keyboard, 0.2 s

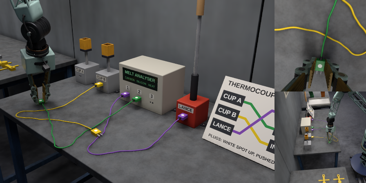R -437 556 1219, -14 97 22, -85 0 -53, 25. Base. Camera 585, 0 39 92, 100 0 0

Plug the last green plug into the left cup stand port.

> d1 r8 w1 x25
